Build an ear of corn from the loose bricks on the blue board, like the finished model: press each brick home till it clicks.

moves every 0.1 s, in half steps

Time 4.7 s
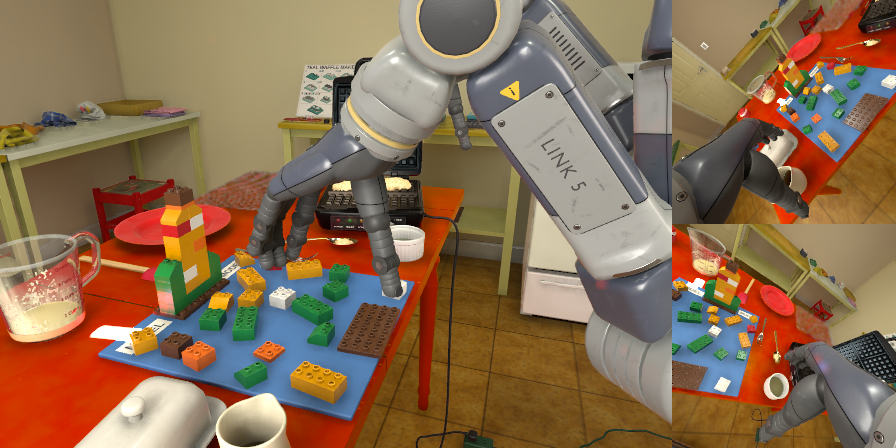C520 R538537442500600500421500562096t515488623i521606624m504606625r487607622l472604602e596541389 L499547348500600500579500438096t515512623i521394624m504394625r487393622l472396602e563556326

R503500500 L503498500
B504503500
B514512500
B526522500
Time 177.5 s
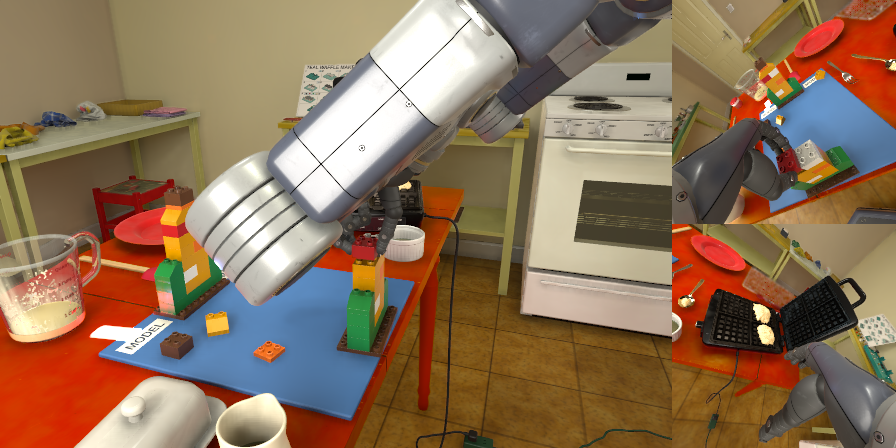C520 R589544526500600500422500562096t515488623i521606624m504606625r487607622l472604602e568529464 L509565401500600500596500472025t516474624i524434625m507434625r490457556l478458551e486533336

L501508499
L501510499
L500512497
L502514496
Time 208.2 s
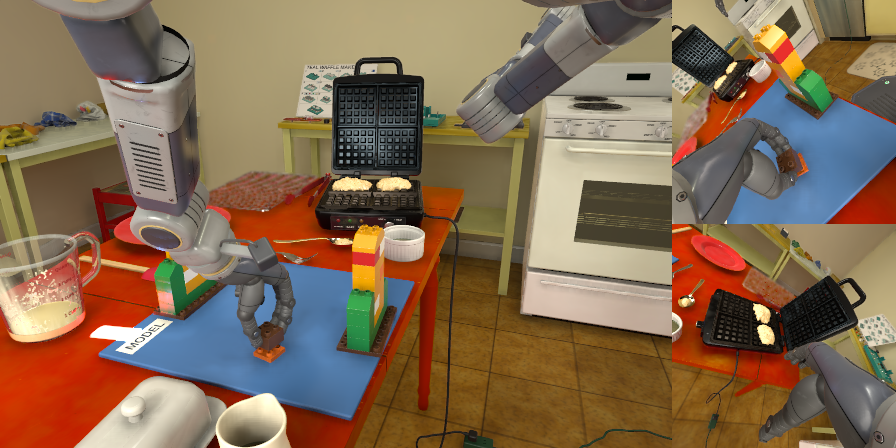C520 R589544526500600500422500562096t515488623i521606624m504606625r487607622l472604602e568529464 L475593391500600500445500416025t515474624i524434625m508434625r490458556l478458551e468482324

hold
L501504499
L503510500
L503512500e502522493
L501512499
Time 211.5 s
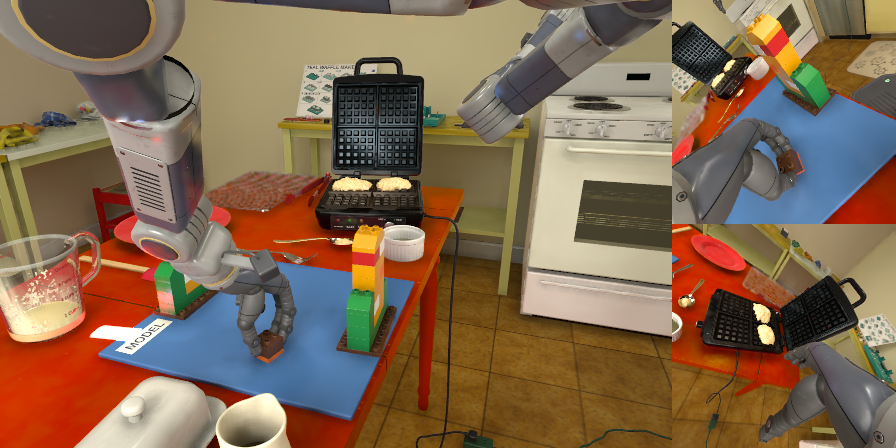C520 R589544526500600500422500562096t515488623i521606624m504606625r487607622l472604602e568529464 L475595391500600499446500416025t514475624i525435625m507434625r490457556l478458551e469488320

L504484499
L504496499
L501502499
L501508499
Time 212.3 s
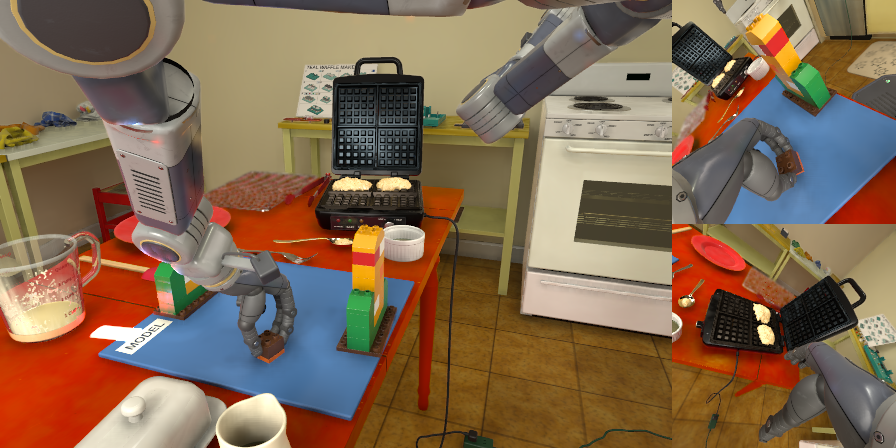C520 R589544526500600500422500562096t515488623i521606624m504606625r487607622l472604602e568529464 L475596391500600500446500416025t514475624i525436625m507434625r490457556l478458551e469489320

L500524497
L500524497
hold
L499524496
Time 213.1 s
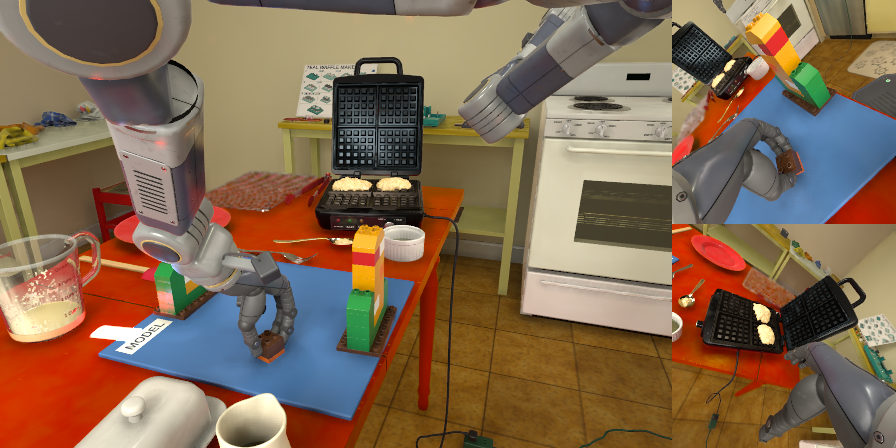C520 R590544526500600500422500562096t515488623i521606624m504606625r487607622l472604602e568529464 L475597391500600500446500416025t514475624i525436625m507435624r490457556l478458551e469489320

L500480497
L503462497501502501500
L507434499501508501500
L510412502500518500500
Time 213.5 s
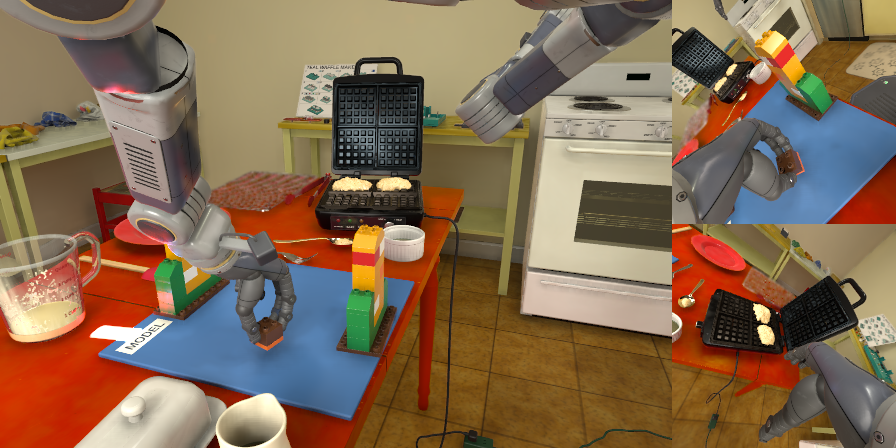C520 R589544526500600500422500562096t515488623i521606624m504606625r487607622l472604602e568529464 L475591391500600500444500417025t514475624i525435625m507434625r490457556l478458551e469482319

L520402506500536500500
L533404513500554500500
L549410517499564499500
L563420521499568499500
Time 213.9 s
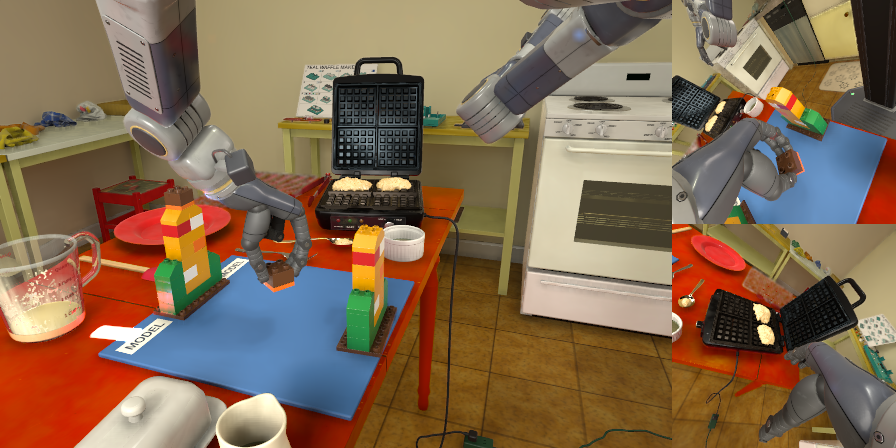C520 R589544526500600500422500562096t515488623i521606624m504606625r487607622l472604602e568529464 L482568394500600500418500443025t514475624i525435625m507434625r490457556l478458551e469468324

L574432527500570500500
L582442530500570500500
L582452530499564499500
L580460527499560499500
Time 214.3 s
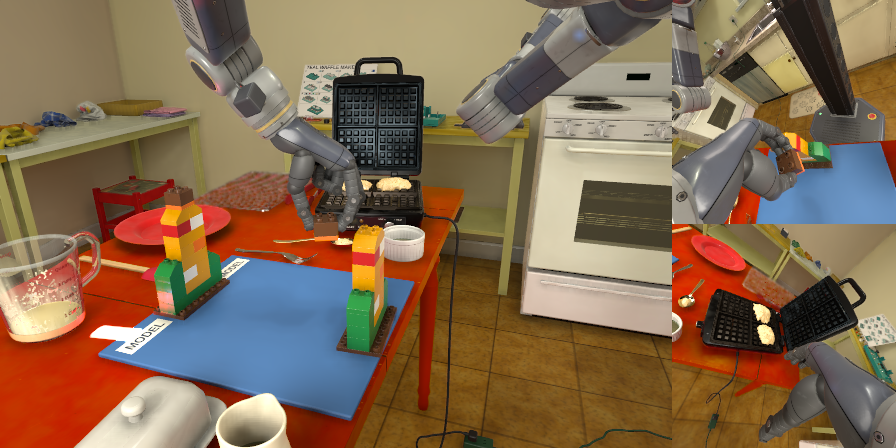C520 R590544526500600500422500562096t515488623i521606624m504606625r487607622l472604602e568529464 L498554400500600500400500491025t514475624i525435625m507434625r490457556l478458551e470461338

L568470524500552500500
L556482519500542500500
L536500510500530500500
L520514504501520499500
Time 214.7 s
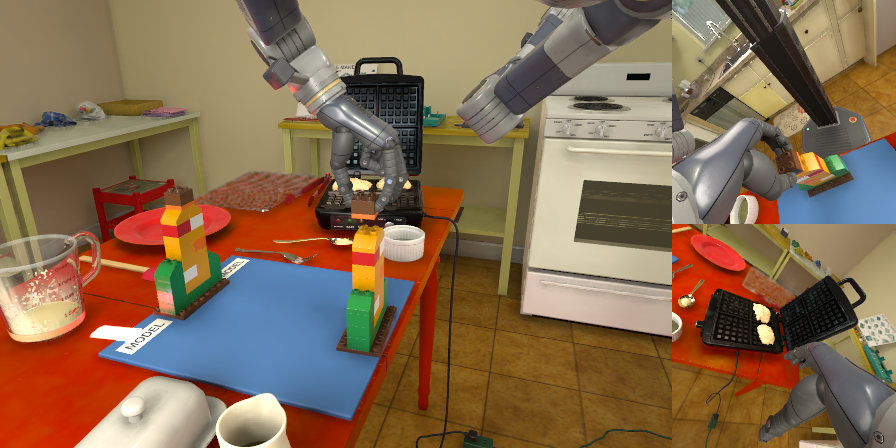C520 R590544526500600500422500562096t515488623i521606624m504606625r487607622l472604602e568529464 L510550404500600500402500522025t514475624i525435625m507434625r490457556l478458551e471460351

L508514500501510499500
L501508499500504500500
L500502497500502500500
hold
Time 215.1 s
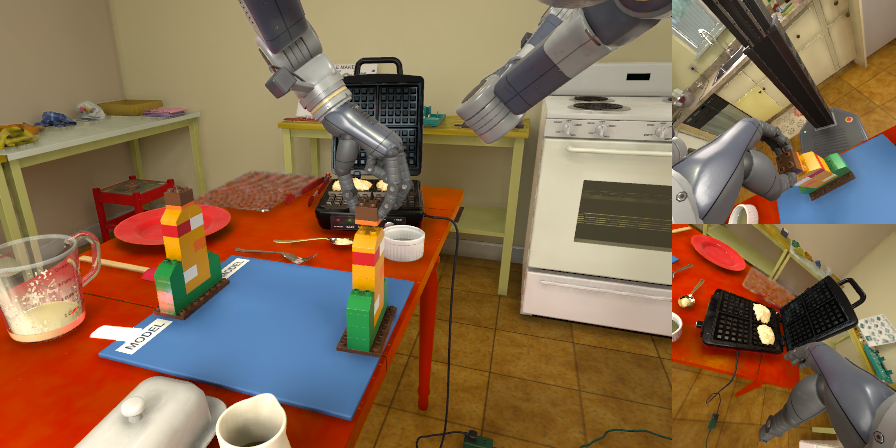C520 R589544526500600500422500562096t515488623i521606624m504606625r487607622l472604602e568529464 L511553405500600500404500529025t514475624i525435625m507434625r490457556l478458551e471462354

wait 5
L500500497
hold
hold
L500506497500498500500
L502512496500496500500
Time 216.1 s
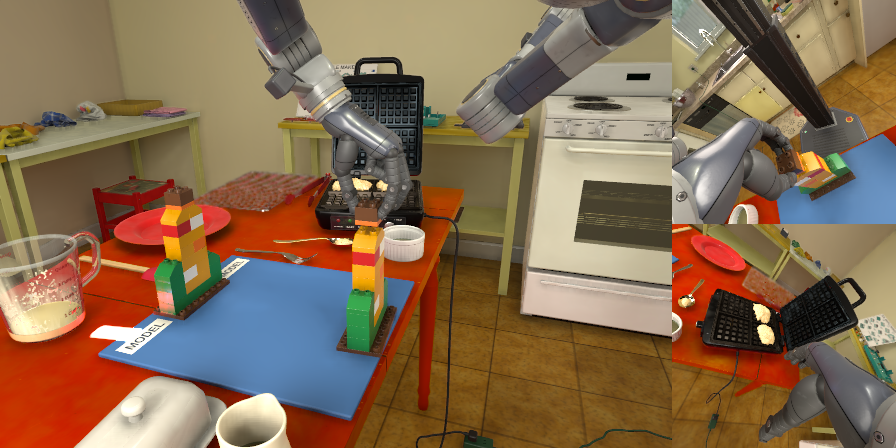C520 R590544526500600500422500562096t515488623i521606624m504606625r487607622l472604602e568529464 L511553405500600500404500529025t514475624i525435625m507434625r490457556l478458551e471462353

L502514496
L500514497
L500514497
L500516497
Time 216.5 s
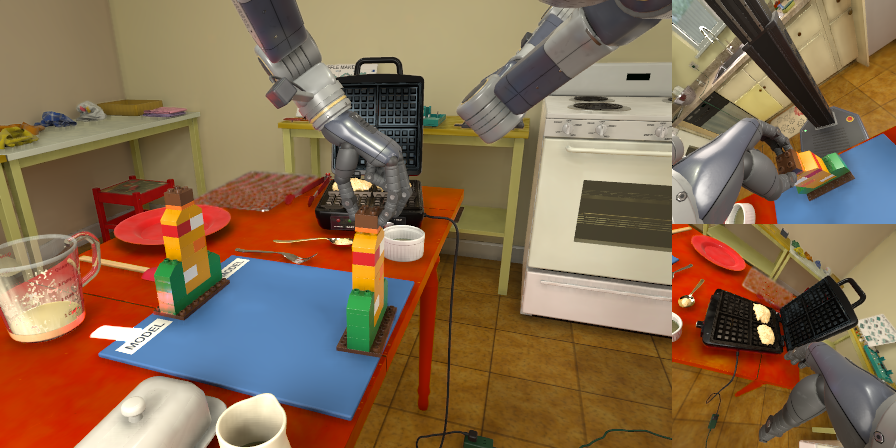C520 R590544526500600500422500562096t515488623i521606624m504606625r487607622l472604602e568529464 L511556404500600500404500528025t514475624i525435625m507434625r490457556l478458551e471464353

L500522500
L499522499
L499522499
L499522499
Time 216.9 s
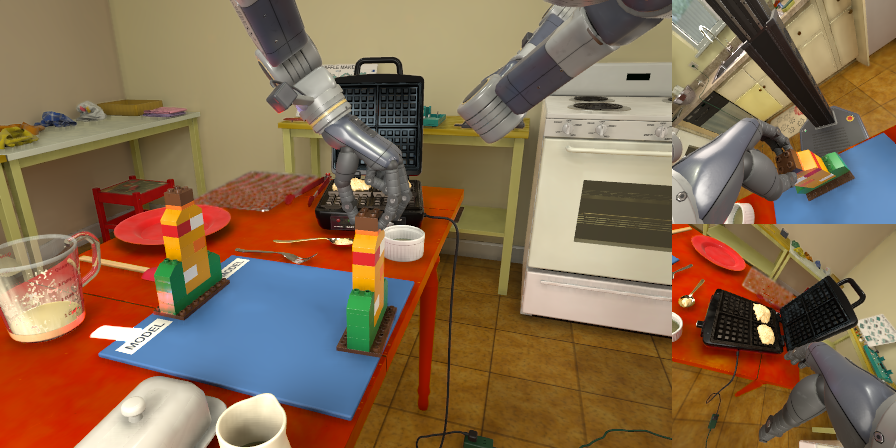C520 R590544525500600500422499562096t515488623i521606624m504606625r487607622l472604602e568529464 L511557405500600500404500528025t514475624i525436625m507435624r490457556l478458551e471464354

hold
hold
L500512497t504466487i496515495m498515494
L500504497t501488498i499505499m499505499
L500502497t500501500i501499500m501500500
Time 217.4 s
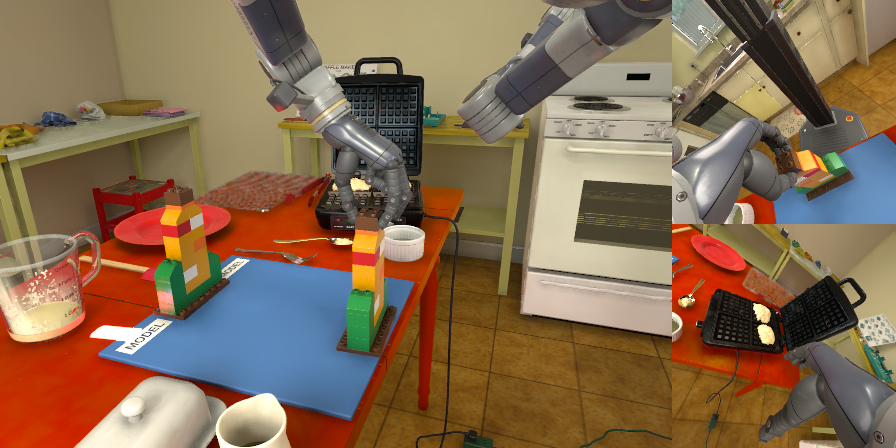C520 R589544526500600500422500562096t515488623i521606624m504606625r487607622l472604602e568529464 L511556404500600500404500528026t514475624i524435625m506434625r490457556l478458551e471464354

L500500497t501502500i501498500m501498500
L500498497t500502500i500497500m500497500
L500492497t500503500i500496500m500496500
L500478497t501508500i500491500m500491500r500502503l500502504
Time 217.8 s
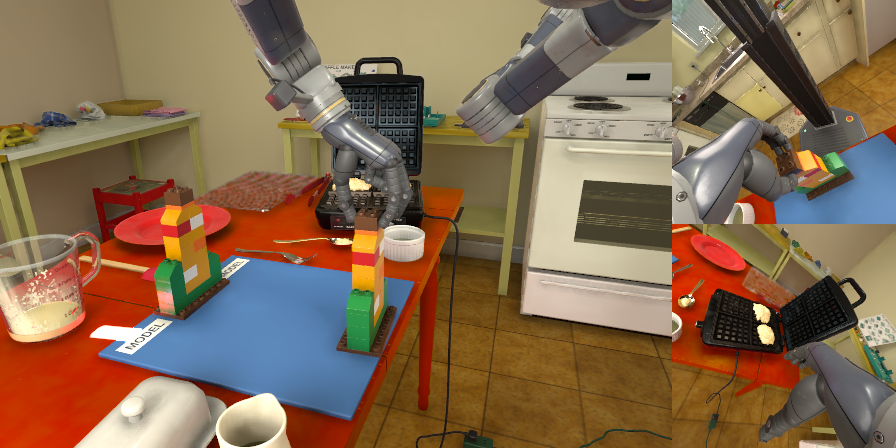C520 R590544526500600500422500562096t515488623i521606624m504606625r487607622l472604602e568529464 L511556405500600500404500528032t514478624i525432625m507431625r490457556l478458551e471464353

L496462493t501505500i499493500m500494500r500503504l500501503
L470450479m499496500r500500505l501502505
L441444462t500499500r500501503l501501503
L423452452r500500502e493496430
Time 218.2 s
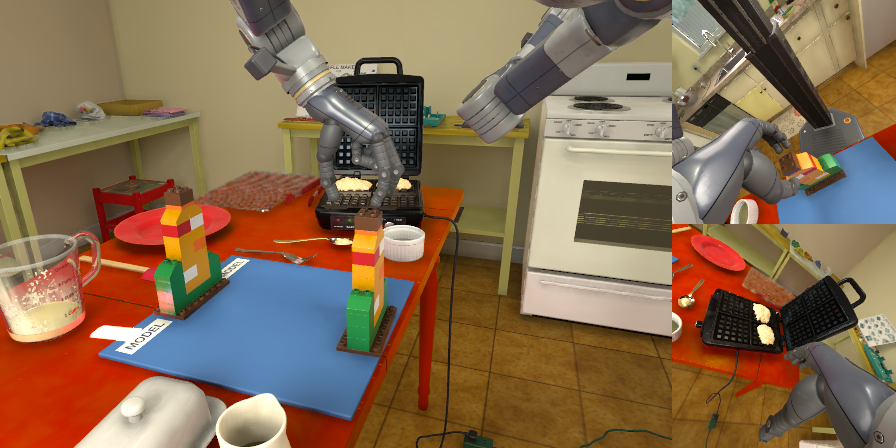C520 R590544526500600500422500562096t515488623i521606624m504606625r487607622l472604602e568529464 L506547402500600500404500528044t515484624i524425625m507424625r490459561l478460555e471457346

L419466447i499499500r500500502l500500502e486526426
L425476452r500500502e488534437
L438482462r500500502e493528454
L456486473r500500502l501500502e498514472
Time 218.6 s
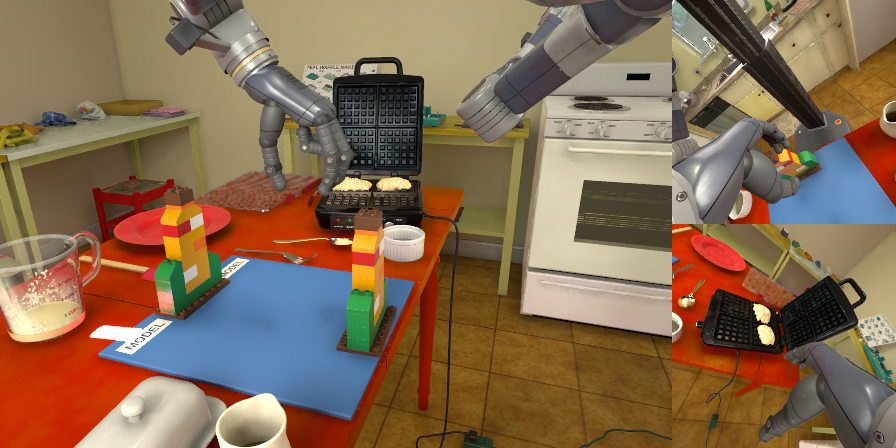C520 R589544526500600500422500562096t515488623i521606624m504606625r487607622l472604602e568529464 L489540392501600501404500528044t515483624i524424625m506424625r490459563l478461557e469463331

L472490482r500500502e499508487
L485494490e500502497
L495498494r500501501
hold
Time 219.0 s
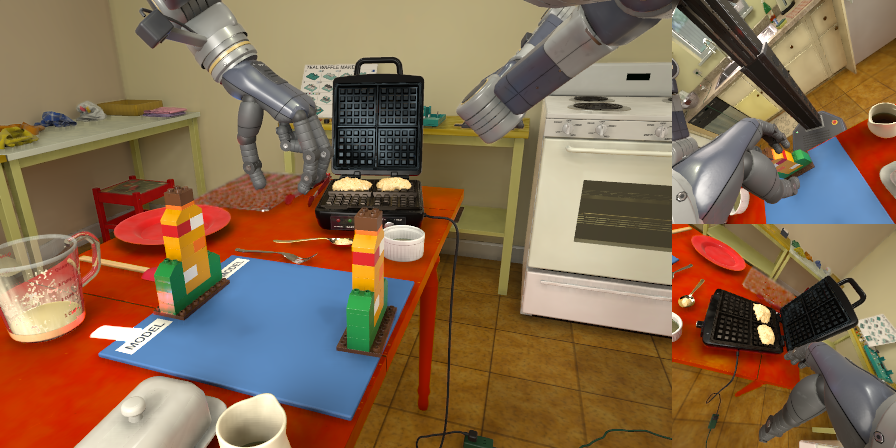C520 R589544526500600500422500562096t515488623i521606624m504606625r487607622l472604602e568529464 L484538388500600500404500528044t515483624i523424625m506424625r490459566l479461559e469463329

hold
hold
hold
hold
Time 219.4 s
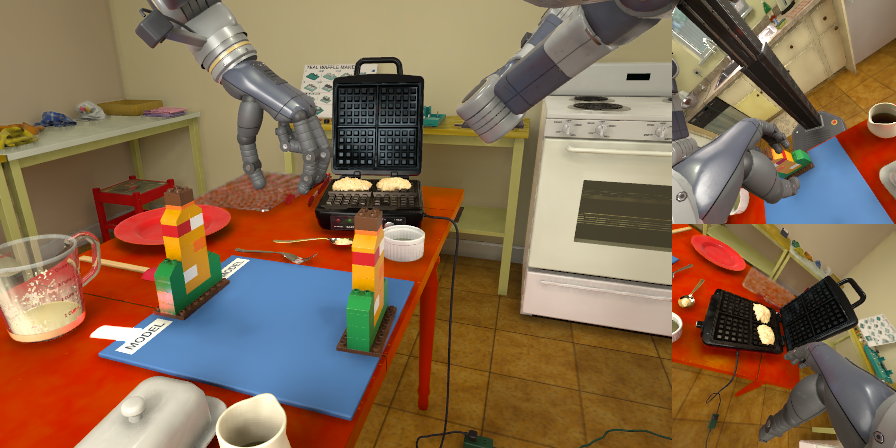C520 R589544526500600500422500562096t515488623i521606624m504606625r487607622l472604602e568529464 L484538388500600500404500528044t515483624i523424625m506424625r490460566l479461559e469463329

hold
hold
hold
hold
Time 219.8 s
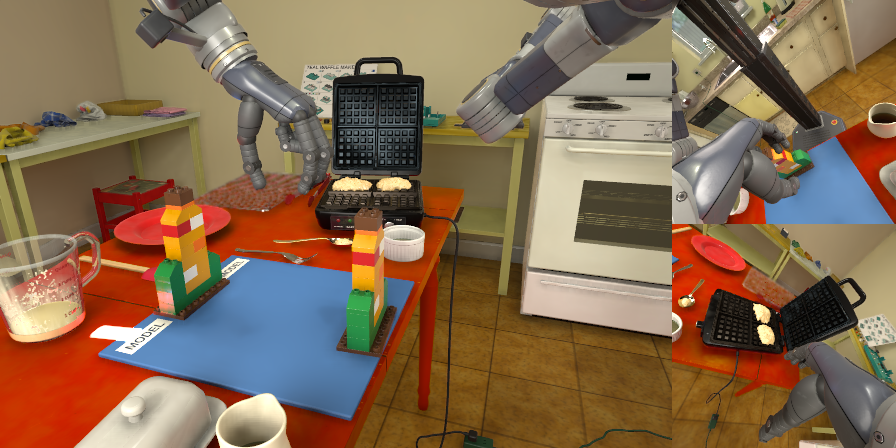C520 R589544526500600500422500562096t515488623i521606624m504606625r487607622l472604602e568529464 L484538388500600500404500528044t515483624i523424625m506424625r490460566l479461559e469463329

done
